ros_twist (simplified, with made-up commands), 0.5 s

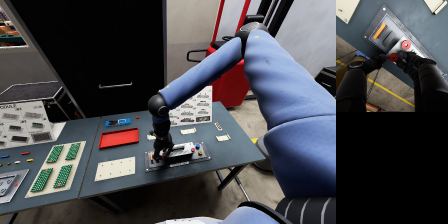R 494 -66 109, 0 0 -100, 61 -79 0, 25, tips 0 -24 176, 15 23 178, -15 23 178. Base. Head -12 43. Camera 138 -21 779, 71 -14 -68, -20 -98 0

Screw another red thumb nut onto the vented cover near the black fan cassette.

twist: {linear: {x: -0.002, y: -0.003, z: -0.012}, angular: {x: 0.00, y: 0.00, z: 1.70}}
gripper: {position: 0.009}
thumb: {thumb_x: 0.000, thumb_y: 0.020, thumb_z: 0.001}
index: {index_x: 0.000, index_y: -0.018, index_z: 0.002}
middle: {middle_x: 0.000, middle_y: -0.005, middle_z: 0.000}
cmd_vel: {linear: {x: 0.000, y: 0.000}, angular: {z: 0.000}}
head: {pan: 0.00, tilt: 0.00}
